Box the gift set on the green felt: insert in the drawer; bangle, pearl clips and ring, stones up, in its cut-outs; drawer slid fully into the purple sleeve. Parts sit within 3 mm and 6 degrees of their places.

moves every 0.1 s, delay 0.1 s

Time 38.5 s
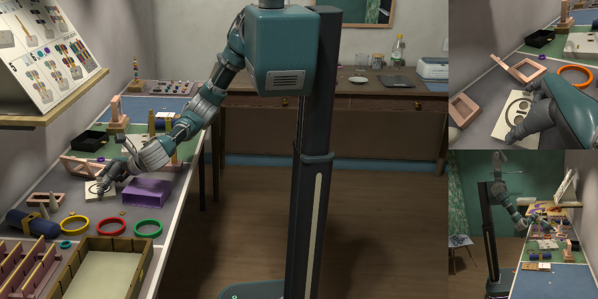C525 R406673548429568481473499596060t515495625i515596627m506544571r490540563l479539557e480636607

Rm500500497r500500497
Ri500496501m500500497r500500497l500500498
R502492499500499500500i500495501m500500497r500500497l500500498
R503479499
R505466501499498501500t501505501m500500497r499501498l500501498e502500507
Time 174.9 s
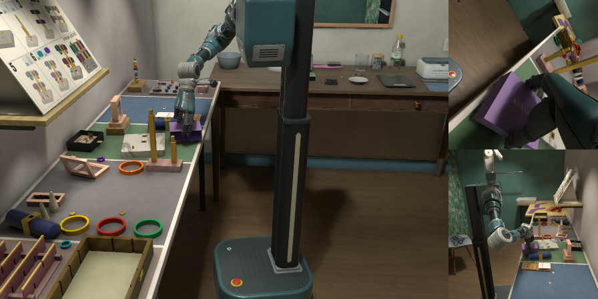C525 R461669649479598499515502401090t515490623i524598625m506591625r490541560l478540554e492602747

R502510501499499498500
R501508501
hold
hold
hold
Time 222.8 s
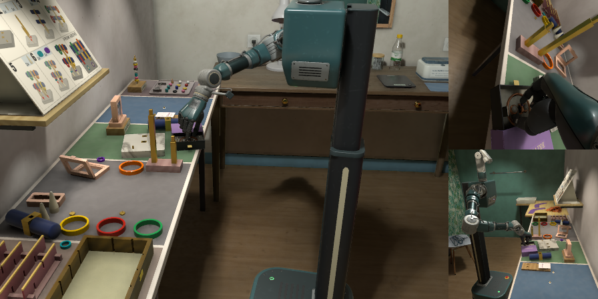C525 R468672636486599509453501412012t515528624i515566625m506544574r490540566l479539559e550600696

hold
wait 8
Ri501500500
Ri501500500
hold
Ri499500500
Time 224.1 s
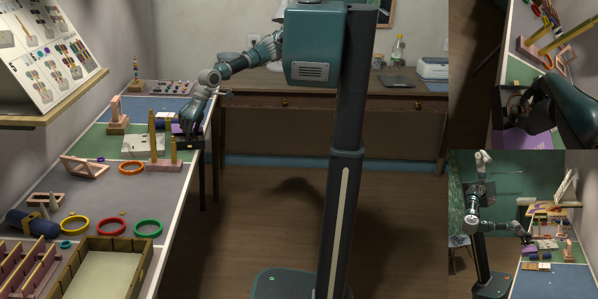C525 R468672636486599509453501412012t515528624i516566625m506544574r490540566l479539559e550600696

Ri499500500
hold
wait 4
R501500498
R501500497
R501499499
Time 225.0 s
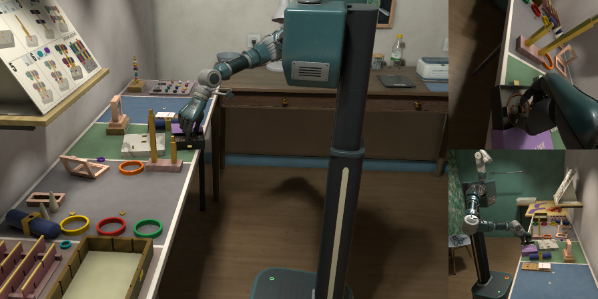C525 R468672636486599509453501412012t515528624i515566626m506544574r490540566l479539559e550600696

R501498501
hold
R500499500
hold
hold
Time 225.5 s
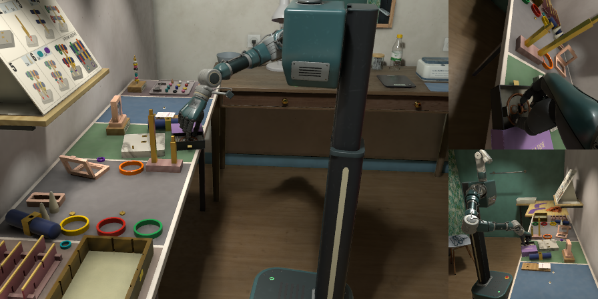C525 R469671636486599509453501412012t515528624i515566626m506544574r490540566l479539559e550600696

hold
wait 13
R501500498
R501500497
R501499499
R501499501
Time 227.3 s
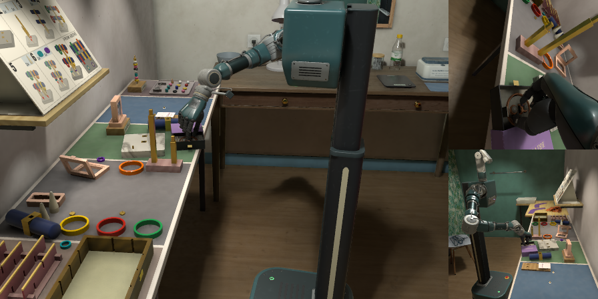C525 R468672636486599509453501412012t515528624i515566626m506544574r490540566l479539559e550600696

R500499501
R500499500
hold
hold
Rt500499500
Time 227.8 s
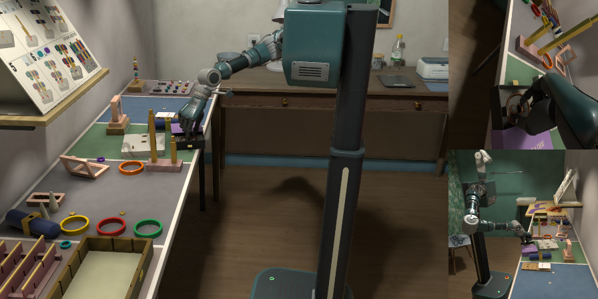C525 R468671637486599509453501412012t515528624i515566626m506544574r490540566l479539559e550600696

hold
hold
hold
hold
hold
hold
Rt500499501
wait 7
Rt501499499
hold
hold
Rt499500500
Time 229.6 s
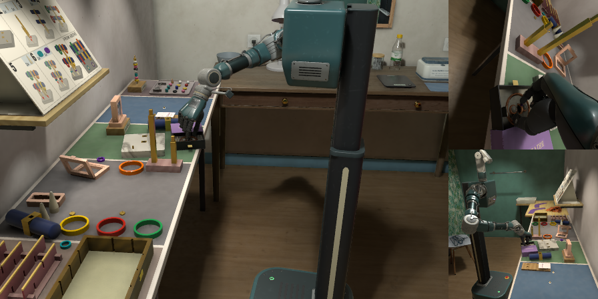C525 R468671637486599509453501412013t516527624i515566626m506544574r490540566l479539559e550600696

hold
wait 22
R501499498i500499500
R501494496501502501500t500504500i500495500
R501490493502506501500
R501492492503511502500t500504500
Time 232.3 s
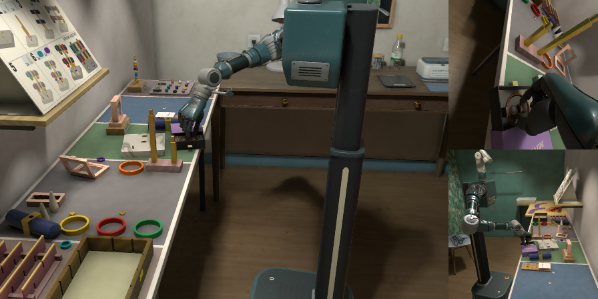C525 R468670636486598510452502412011t515528624i515565626m506544574r490540566l479539559e551600696

R500498493504515503500t500505499i501494498m500500499r500500499
R500500494504517504500t500501500i500499500m500499500r499500500
R499500495504518504500t500502499i500497499m500500499
R499501495505518503500t501506498i501493498m500500498r500500498l500500498e501516491
R498501496505518504500t500499501i500502501m500500501r501500500l501500500
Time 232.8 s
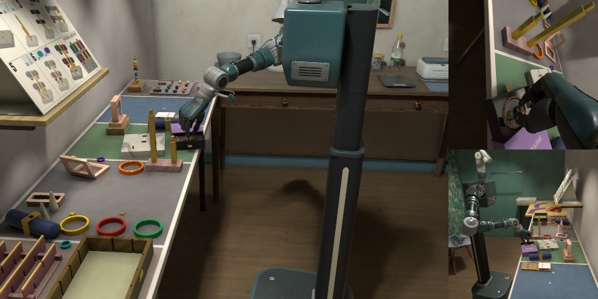C525 R468669634485597521430504429003t515533624i516560625m506543574r490540566l479539559e553605694

R497500496505518504500i499504501m500500501l500500501
R498500495505518504500r500500501l500500501
R499500495505518504500t500499500
R498501496505518503500
R498502496505517503500
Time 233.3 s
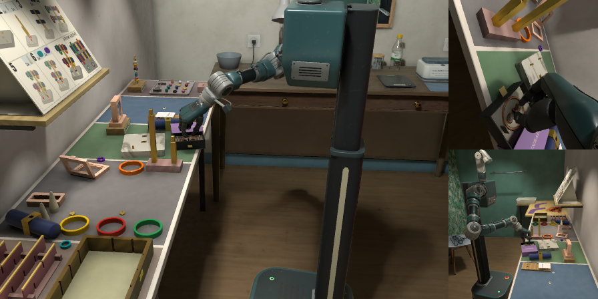C525 R467669632487594533412504454005t515532625i516560625m506544574r490540566l479539560e552617686

R498501496505516503500
R499500496504513503500
R500500497503509502500
R501501498502505501500
hold
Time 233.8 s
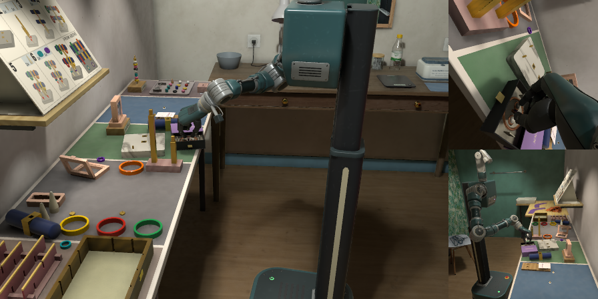C525 R466669631493590543402501482005t515532624i515561625m506544574r490540566l479539560e549626676

hold
R500499499
R500500499
R500503501
R500507502501499499500
R500508503
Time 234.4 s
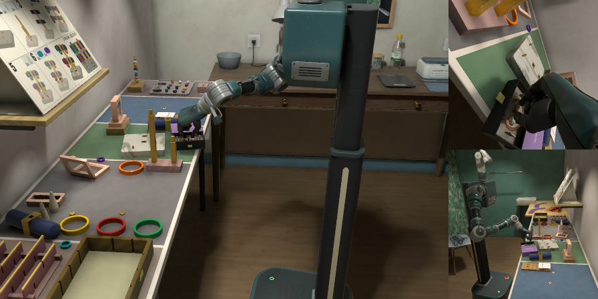C525 R466670631493589544401501483005t515532624i515561625m506544574r490540566l479539560e549626675

R500506502
hold
hold
hold
Rt500505500i501496500
R500500499
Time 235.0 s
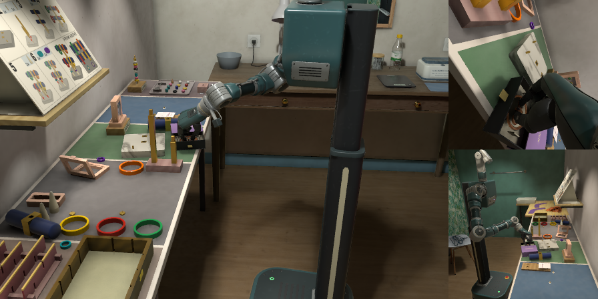C525 R466673633494589545402502483005t515532624i515561625m506544574r490540566l479539560e550626676

Ri501496500
Rt500504500i500495500
Rt500504500i500496500
Rt500504500i500495500
Rt500501499i500497499
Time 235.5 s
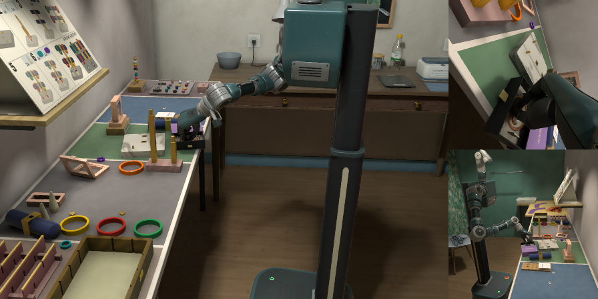C525 R466673633494589545402502483000t515538624i516555626m506544574r490540566l479539560e550626676

Rt500501499m500500498r500500498l500500499
R501500499t500502499m500500497l500500498
Rt500505499i500497499r500501498
R501500498m500500498r500501498l501500498
hold
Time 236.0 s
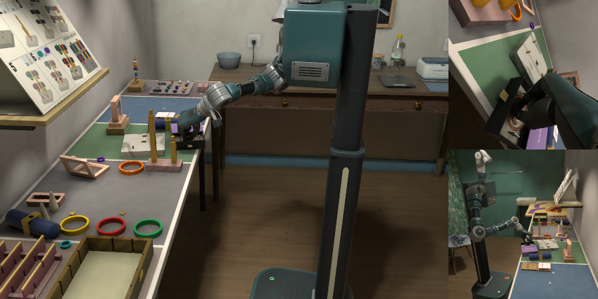C525 R466673633494589545402502483000t515538624i516554625m506544572r490540564l478539558e550626676

hold
hold
hold
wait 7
Rt501503499
hold
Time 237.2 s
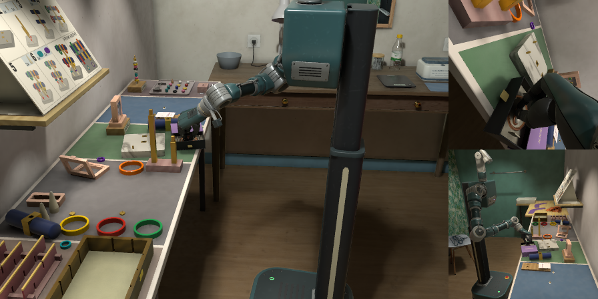C525 R466673632494589545402502483000t515539624i516554626m506544571r490541563l479539557e550626676

hold
hold
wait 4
R500499500498500500500
R500499501495500499500
R501498502491500498500e503491511
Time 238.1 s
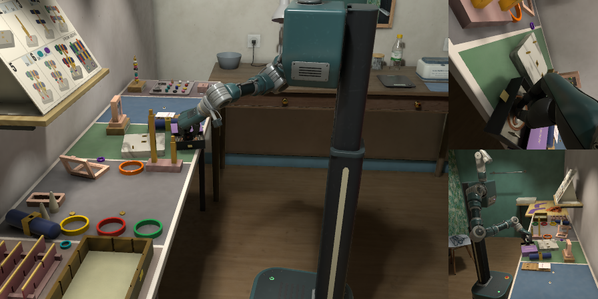C525 R466673632494589545402502483000t515539624i516554626m506544571r490541563l479539557e550626676

R501497502489500498500
R500497502488500498500
R500497502487500498500
R500497503488500498500
R500498503488499498500
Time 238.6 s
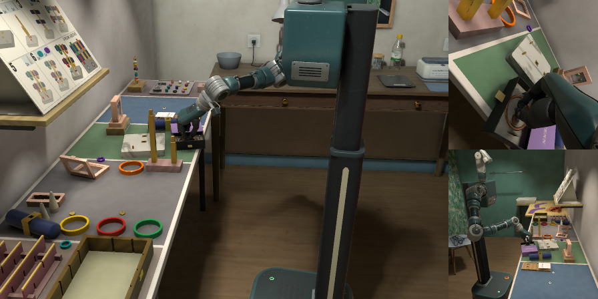C525 R466672633497596527402502482000t515539624i516554626m506544571r490541563l479539557e552622681

R500499502488499498500
R500499502488500498500
R500499502490500499500
R500498502493500499500
hold
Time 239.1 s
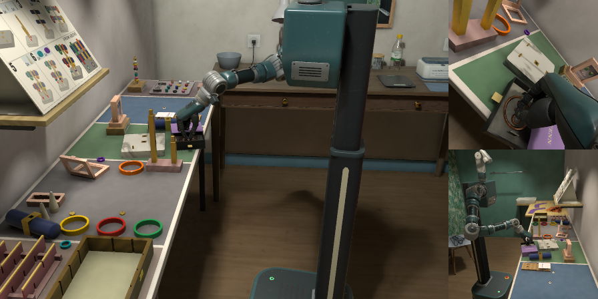C525 R465672634501600503402502482000t515539624i516554626m506544571r490541563l479539557e556617686

R500499499499500500500
hold
R501500499
hold
R501500500498500500500
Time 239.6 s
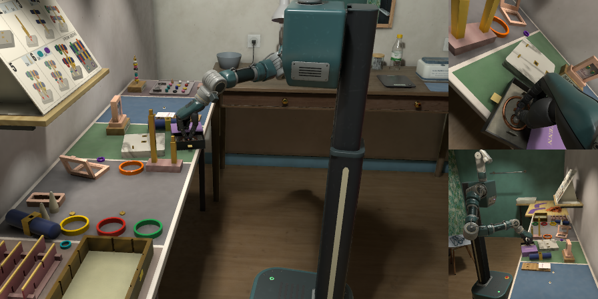C525 R465672635502600500402502482000t515539624i516554626m506544571r490541563l479539557e556616687

R500499500495500499500
R500499502492500499500
R500499503489500498500
R501500503488500498500
R500499503488500498500
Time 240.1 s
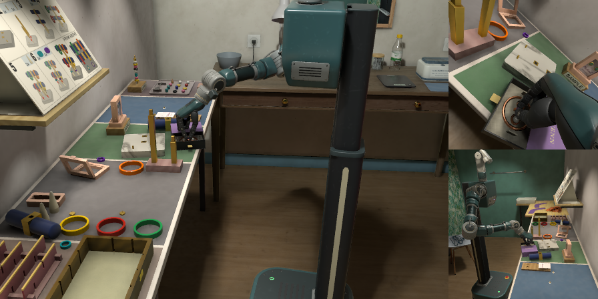C525 R465672635504599488402502482000t515539624i516554626m506544571r490541563l479539557e557614689

R500500503489500498500
R500500503489500498500
R501500502488499498500
R500500502488499498500
R500500502491500499500
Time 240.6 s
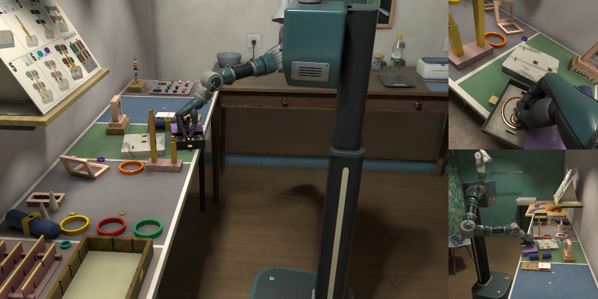C525 R465672636508594467402502481000t515539624i516554626m506544571r490541563l479539557e558610692

R501500501494501499500
R501500500496500499500
R501500499499500500500
R500499499
hold
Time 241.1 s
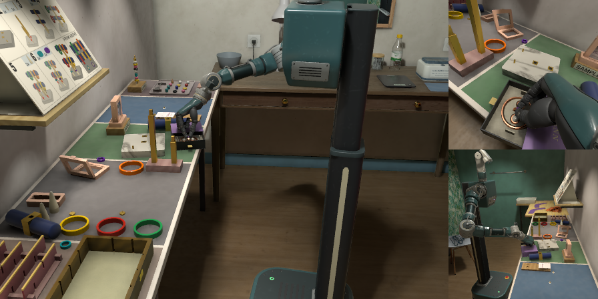C525 R465672637509590457402501481000t515539624i516554626m506544571r490541563l479539557e559609692

hold
hold
R501500499499500500500
R501500500498500500500
R501500500497500500500
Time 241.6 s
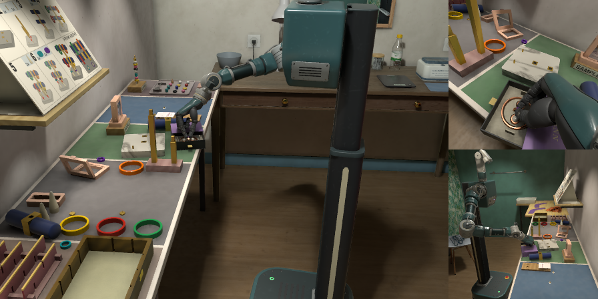C525 R465672637509589456402501481000t515539624i516554626m506544571r490541563l479539557e559609692

R500499500496500499500
R500500500496500499500
R500500500
R501500500499500500500
hold
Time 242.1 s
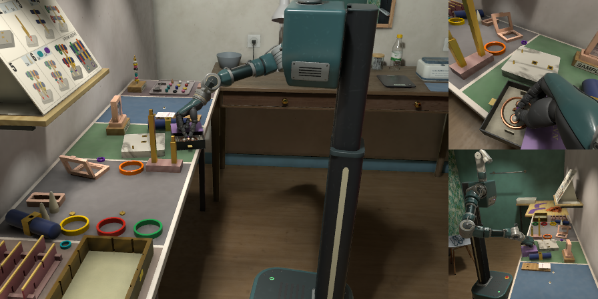C525 R465672638510587451402501481000t515539624i516554626m506544571r490541563l479539557e559610692

R501499499
hold
hold
hold
Rt500501500i500498500
Rt500501500i500499500
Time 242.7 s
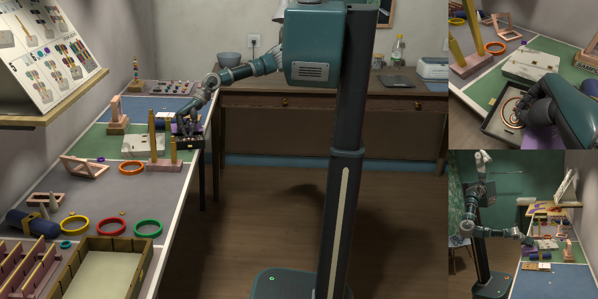C525 R465672638510587451402501481000t515539624i516554626m506544571r490541563l479539557e559610692

Rt500499500i500501500
Rt500498500i500502500
Rt500497500i500503500
Rt500497500i499503500
Rt500496500i499506500m500500502r500500502l500500501
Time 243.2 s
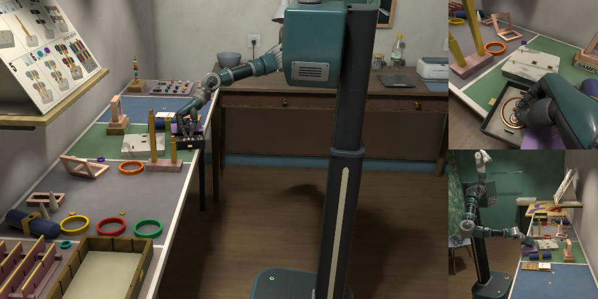C525 R465672638510587451402501481000t515537625i516556626m506544571r490541563l479539557e559610692

Rl500500502
Rm500500502
Rt500499500m500500502r500500502l500500502
Rt500499500
hold
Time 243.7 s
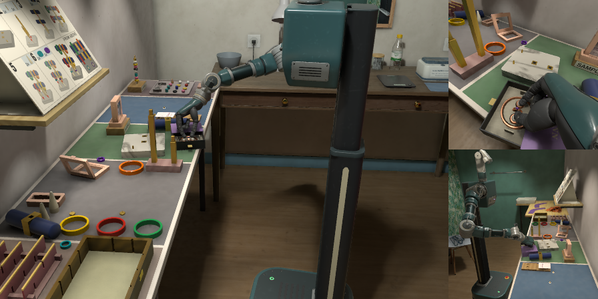C525 R465672638510587451402501481004t515533624i515561626m506544573r490541565l479539559e559610692

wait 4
R500497499
R501495499
R498494498
R492493497
R491494497
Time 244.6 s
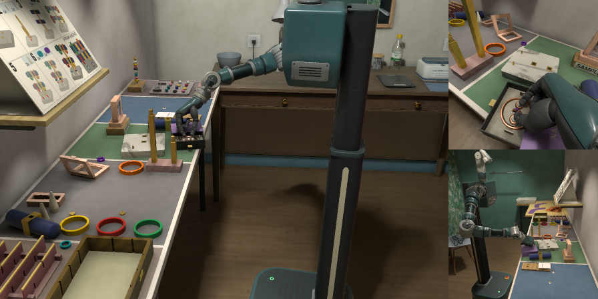C525 R465670638510587451402501481005t515532624i515562626m506544574r490541566l479539560e559609692

R496497498
hold
hold
R502499499t500495500i500504499
R503498499t500490500i500510499
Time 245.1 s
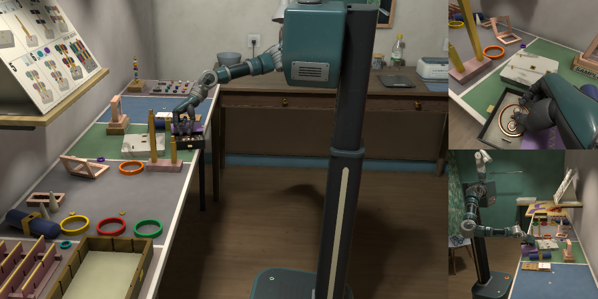C525 R462669637510587451402501481005t515532624i515562626m506544574r490541566l479539560e557610692

R505498499
R506498499
R505498500
R504498500
R503499499
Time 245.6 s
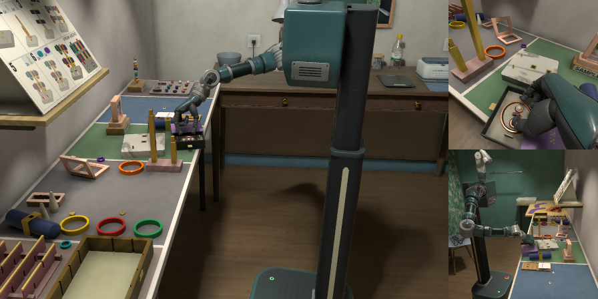C525 R464668638510587451402501481020t515523624i515571625m506544574r490541566l479539560e559609693

hold
hold
hold
R501493499500502500500t500494500i500506500
R502489498500506500500t500488500i500511500
R502492498500511501500t500488500i500511500
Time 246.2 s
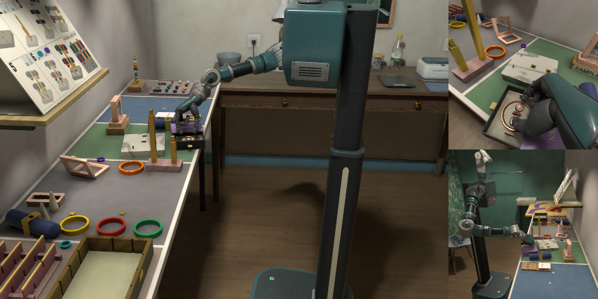C525 R465667638510587451402501482022t515522624i515573625m506544574r490541566l479539560e559608693

R503497498500516501500
R503498498500518501500
R503499498500518502500
R502499497500519502500
R502500497500519501500
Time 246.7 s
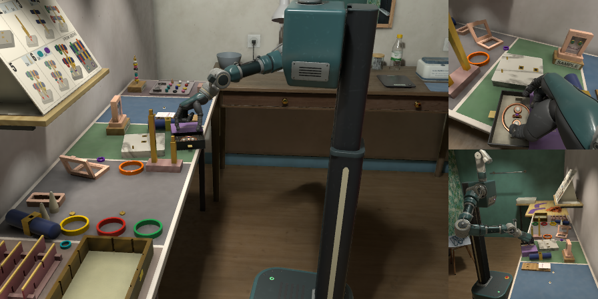C525 R465665638494587451401499510039t515510624i515584625m506544574r490541566l479539560e567609693

R502500498500519501500
R502500499501519502500e515524479
R502500499501519502500
R502500498501519501500
R502500498501519501500
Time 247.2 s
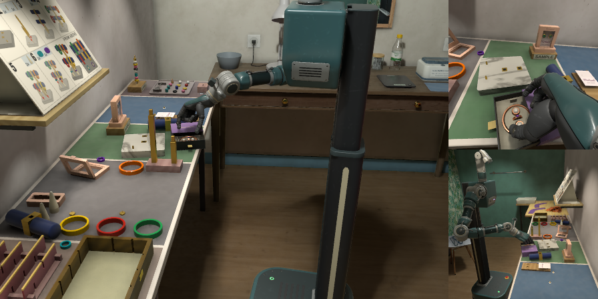C525 R465665637475587457411496544039t515510624i515584625m506544574r490541566l479539560e575622682

R502500498501519501500
R502500498501519501500
R502501498501519501500
R502501497501519501500e501519465
R502500497501519501500
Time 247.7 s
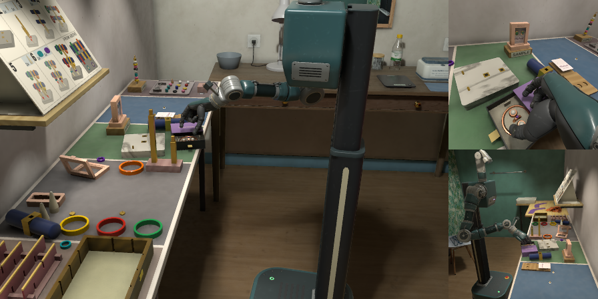C525 R466665637460587470432494573039t515510624i515584625m506544574r490541566l479539560e579636663

R501500497501519501500
R501501498501518501500
R501501498502518500500
R501501497502517500500e491509471
R501501497501515500500
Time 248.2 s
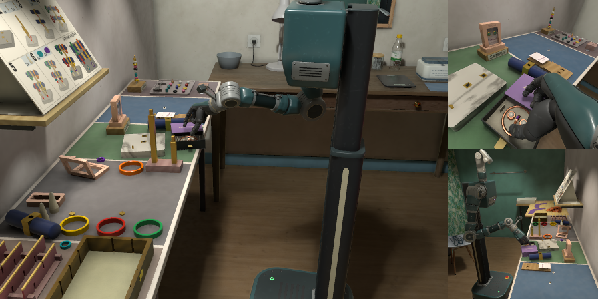C525 R466666637451586487461492592039t515510624i515584625m506544574r490541566l479539560e577644644

R501501498501513500500
R501501498501510500500e492503489
R501500498500507501500
Re496501501
R501499499500501500500
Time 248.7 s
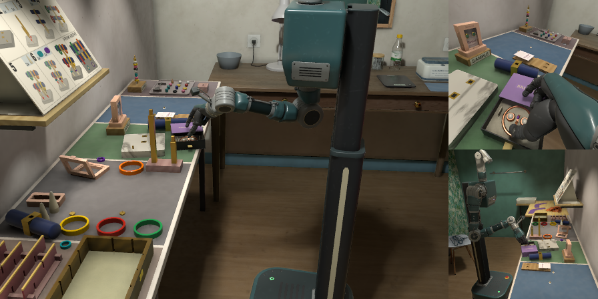C525 R466666636449586499482490598039t515510624i515584625m506544574r490541566l479539560e573646635

hold
hold
Rt499491500i506508500
Rt498486500i505504501
Rt498486500i504503501
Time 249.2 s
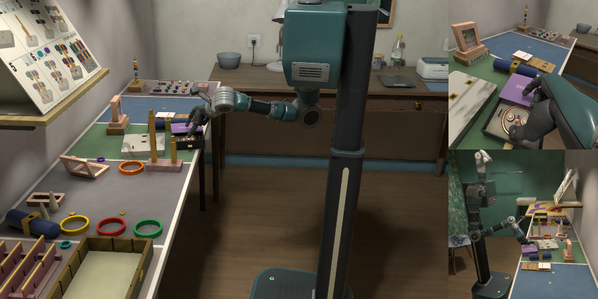C525 R466666636449586500483490598046t514505625i518588625m506544574r490541566l479539560e573647635

Ri501501501
Ri500503501
Ri500504501
Ri500505500
Ri500506500
Ri500507499
Ri500507499
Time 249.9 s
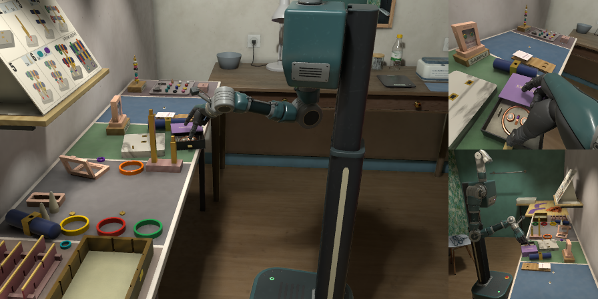C525 R466666636449586500483490598060t512494625i520594627m506544574r490541566l479539560e573647635

Ri501507498
hold
R500500498t500499499i500503499
R501503495500503500500e497500498
R502506491500506500500t500501500i500501500e494500497
